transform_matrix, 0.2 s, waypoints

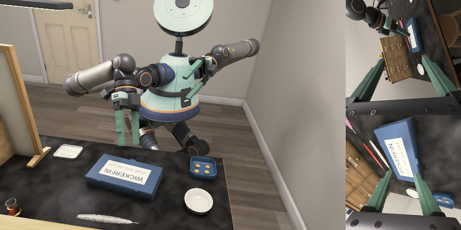R 428 -501 105, 55 -25 -80, -19 89 -42, 47. L 389 -251 212, 24 -90 -37, -8 36 -93, 80. Camera 867 -733 473, -65 58 -49, 63 77 8
right matrix: -0.812 -0.192 0.550 0.428 -0.382 0.889 -0.253 -0.501 -0.440 -0.416 -0.796 0.105; gripper: 0.047
left matrix: -0.969 -0.080 0.235 0.389 -0.248 0.363 -0.898 -0.251 -0.013 -0.928 -0.372 0.212; gripper: 0.080

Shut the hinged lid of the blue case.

right matrix: -0.813 -0.194 0.550 0.410 -0.383 0.889 -0.252 -0.489 -0.440 -0.415 -0.796 0.144; gripper: 0.080
left matrix: -0.969 -0.080 0.235 0.389 -0.248 0.364 -0.898 -0.251 -0.014 -0.928 -0.372 0.211
